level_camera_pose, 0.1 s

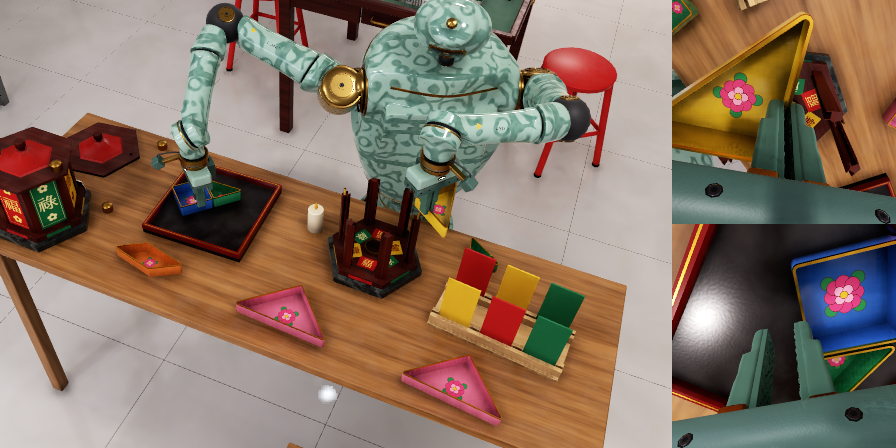R -273 1257 1240, 0 100 0, -42 0 91, 18. L 252 1063 1048, 0 100 1, -86 1 -51, 3. Base. Camera 1335, 4 73 68, 100 -5 0
R432814560500600500458500591018 L563766512500600501414501449003 B500500500

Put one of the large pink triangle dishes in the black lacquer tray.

R440812550500600500458500591030 L563766512500600501414501449000
